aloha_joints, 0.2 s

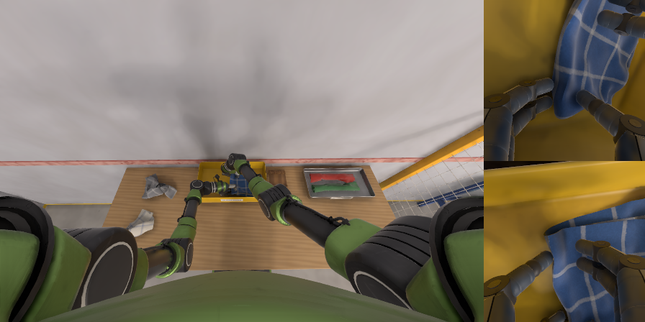R joints -28 30 39 32 -51 101, 577 61 35, 12 -15 -98, -4 -99 14, 25, tips 0 -22 146, 12 21 146, -12 21 147. L joints 2 0 67 78 -71 70, 472 62 35, 16 -51 -85, 21 -82 53, 26, tips 0 22 145, 12 -21 147, -12 -21 146. Torso joints 837. Base. Head 0 58. Camera 103 1 978, 53 0 -85, 0 -100 0
[0.036, 0.000, 1.174, 1.365, -1.236, 1.218, 0.21, 0.000, 0.022, 0.145, 0.012, -0.021, 0.147, -0.012, -0.021, 0.146, -0.483, 0.526, 0.678, 0.553, -0.897, 1.755, 0.20, 0.000, -0.022, 0.146, 0.012, 0.021, 0.146, -0.012, 0.021, 0.147, 0.837, 0.000, 0.000, 0.000, -0.001, 1.014]

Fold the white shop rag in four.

[0.064, -0.001, 1.180, 1.354, -1.262, 1.218, 0.26, 0.000, 0.026, 0.145, 0.012, -0.024, 0.147, -0.012, -0.025, 0.146, -0.499, 0.543, 0.650, 0.553, -0.880, 1.765, 0.26, 0.000, -0.025, 0.146, 0.012, 0.024, 0.146, -0.012, 0.024, 0.147, 0.837, 0.000, 0.000, 0.000, -0.001, 1.013]
